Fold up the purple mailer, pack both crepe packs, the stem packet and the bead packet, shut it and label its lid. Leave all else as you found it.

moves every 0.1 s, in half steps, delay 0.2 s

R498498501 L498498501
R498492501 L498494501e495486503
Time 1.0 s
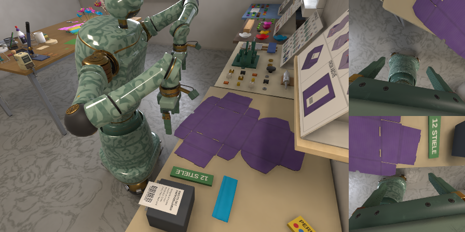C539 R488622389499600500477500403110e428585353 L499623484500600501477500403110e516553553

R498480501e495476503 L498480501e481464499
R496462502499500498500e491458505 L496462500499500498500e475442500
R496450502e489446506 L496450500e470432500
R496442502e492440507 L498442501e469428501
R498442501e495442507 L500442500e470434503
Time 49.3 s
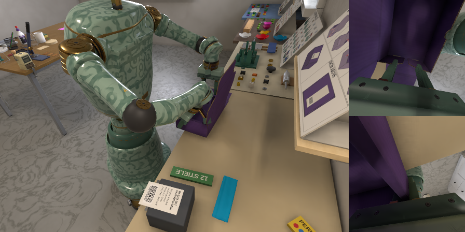C539 R493651416460589520449496414010e469584354 L531631457499600498411500546045e530597528

R496516500502498508500 L494500574483448523500
R494520501501498511500 L494504572481446524497
R492522502501500511500 L495506571480446522500
L498506572480446522497
L498506572481446524500
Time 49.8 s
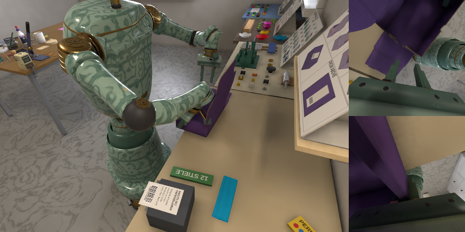C539 R493652417459589521449496414011e468584354 L529629477485596477401485502039e518597556

R496508500499500507500 L499510569481446524497e421460598
R499498498497500504520 L500516566483446523500e425434593
R499494498498500501500 L500520550484456518497e447416570
R497492499 L500520534489468513500e469422544
L502522529491472512497e475442529
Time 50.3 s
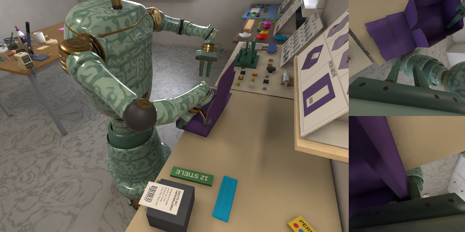C539 R494652416460590519449496414030e469584354 L529633495484587453416463460030e499582581

R498496501 L504530528487466514500e462482523
L504544532484456518497e435534519
L505558538482448521500e416566514
R500500500 L506562540480446522497
L506558536484450520500
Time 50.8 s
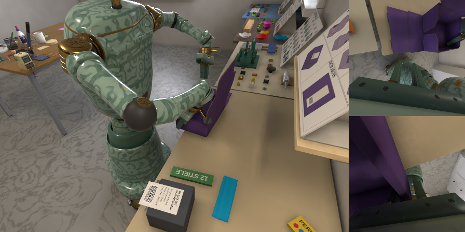C539 R493651416459589519449495414030e469583354 L530643503492578438441446440024e485583587

L504546525488460516497
L504532516492472511500
L501514506496488505497
hold
L497498499500500500497
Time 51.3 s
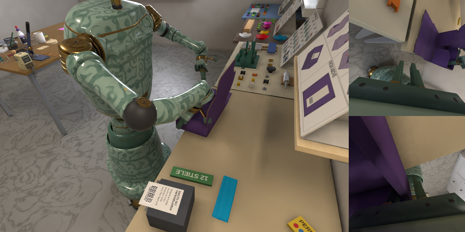C539 R493651416459589519449495414030e469583354 L532654509504570429470433432015e472592586

hold
L500500500500500500497
hold
L500500500500500500497
hold
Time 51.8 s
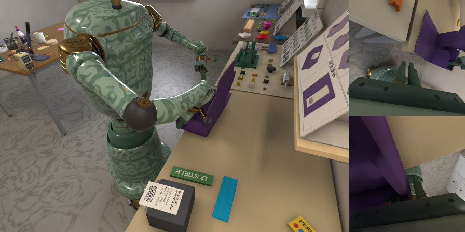C539 R493651416459589519449495414030e469583354 L532654509504570429470433432008e472592586

R497500499
hold
hold
R501500502500500500469
R502502504
R502502504
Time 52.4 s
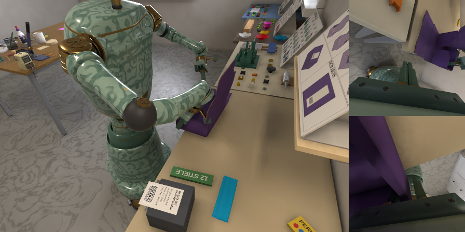C539 R493651416459589520449495414030e469583354 L532654509504570429470433432001e472592586

R500504500498500501500 L499500498
L499506494
R497502499496498502500 L500516488
R490502494495486503500 L502530478
R484502491495476503500 L502538470
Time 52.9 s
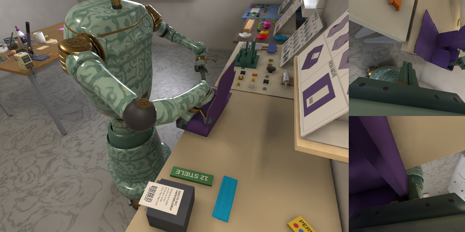C539 R494651417460589521449497414009e469584354 L532655508504570429470433432001e473593586

R487502493495482503500 L499530464
L494512464
L494480476504500498500
L496454489504502500500
L498442496506506503500
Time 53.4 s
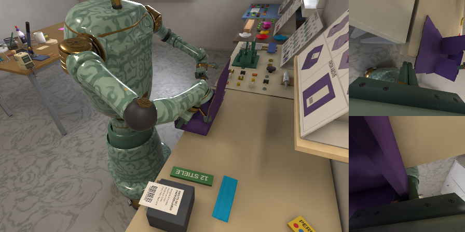C539 R492651416458589517458498409009e469583354 L531661500504570429470433432000e477598583

L498440496509510509522e541450512
R496504497 L497442490509514513500
L495442482510516515540
L488444470513516516523
L482446462515516515522
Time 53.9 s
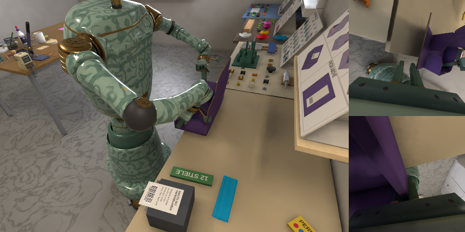C539 R492651416458589517458498409009e468583354 L531646498494576435469437429036e489584585

L478450451516514512500
L476454438515512510500
L474462427510510510503
L473472426505506509500e547560436
L472488428506506506500
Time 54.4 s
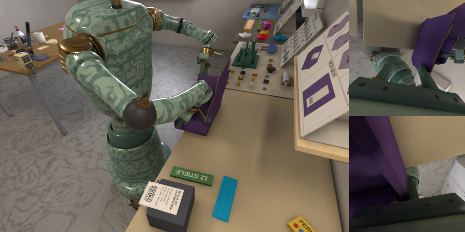C539 R492651416458589517458498409009e469583354 L525633485477582448466443425066e504590575

L473504433510506506500
L474520444515506506500
L475530454520506503500
L479538470525504500500
L482544480530504497497
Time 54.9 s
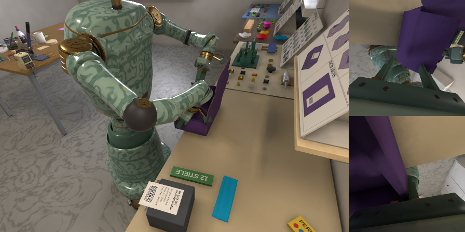C539 R492651416458589517458498409009e469584354 L518634467469586459465449421066e516601556

L489546492534504495500
L491544500537504496492
L494540506537502496500e521502447
L495540507536502494490
L495536507537502493500
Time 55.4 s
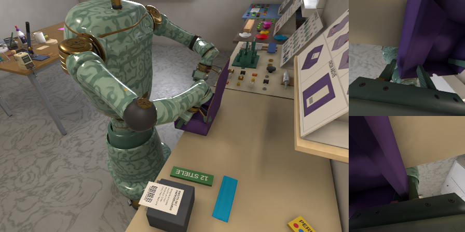C539 R492651416458589517458498409009e469584354 L515645464470595488461476411055e523603540

L498530508536500494490
L503514514527500499500
L505500522515500503464
L505494518
R496502497 L504494511503500501500
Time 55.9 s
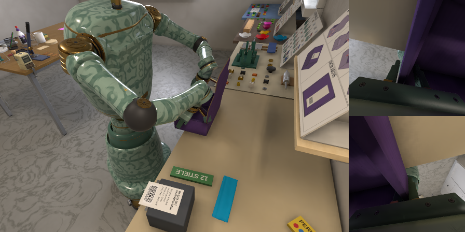C539 R492651416458589517458498409009e469584354 L514652467473595516459504409025e528600531

hold
L502496504
L502500504
L502504504
hold
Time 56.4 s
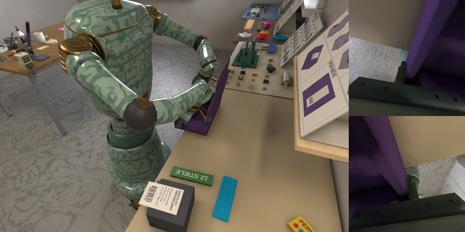C539 R492651417458589517458498409009e469584354 L515651468472595516459503409009e528599532

hold
hold
R513502482495496503507 L516500491507500501507
R532502467 L534500475508498502500
R558502448495496503507 L556500456510496506500e515492435
R576502434494494501507 L575500441508496511507e514492417
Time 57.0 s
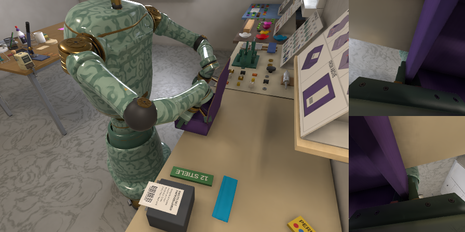C539 R494651415457589516459497409010e470583355 L517652467471594516460503409010e529599528

R585500426496494500500 L583500435508498511500e513486402
R583500427495494498507 L581498435507498510507e507480396
R566500441 L564498449507498508500
R544500460495496498525 L543500465503498505500
R523500479 L524508485503502505500
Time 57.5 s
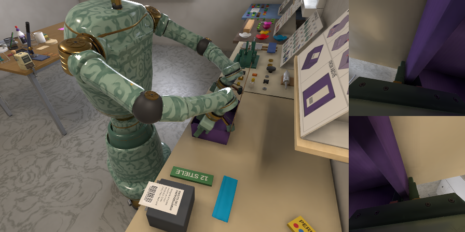C539 R514651398455588515462496408011e476581362 L537652451461590521462505408011e531595505

R508496493 L510514497504506507500
R504480498497500495500 L502518504507506508500
R504458498497500490500 L496520505507502510500
R504428498492502477500
R500404496489502463512
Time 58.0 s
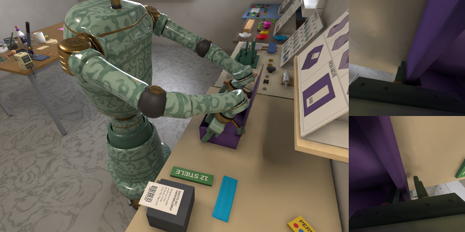C539 R519647395459590512463495407036e477578362 L542652447460589521460504408010e530595499

R492400489488502457500e446442427 L497508504506502503500
R484410479488504457514 L501496502504502500520
R477446469491504466500 L501492502504502498500
R473478467494502476500 L498492501
R481496478496500489500 L496494500502500504500
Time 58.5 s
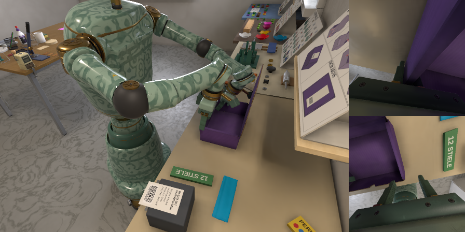C539 R516625391492600502460499408060e462565343 L542652447461590522460505409030e531594500

hold
hold
hold
R498500501500500500500
hold
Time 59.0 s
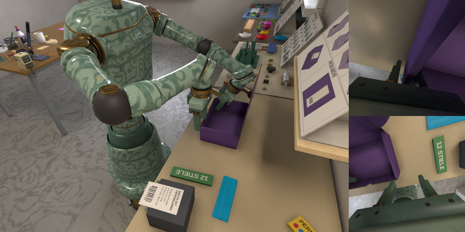C539 R513624387500600500460500409060e458565340 L542651447460589523459505409030e531593499

hold
L498498501
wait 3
R486498512 L498480501495500491500
R470498525500502500510 L498456501489502481500
R463498529 L499426503481502469500
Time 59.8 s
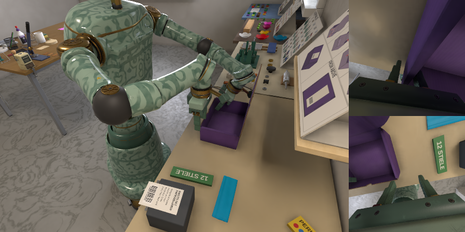C539 R513624388500600500459500409060e458565340 L542651447461589523460505409030e532593501

R467500527 L498404501476502461500e520470566
R480500518 L504394498474502457500e517466557
L509390495476502461509e516456542
L513390491485502476500e518438513
L515396490e519426492
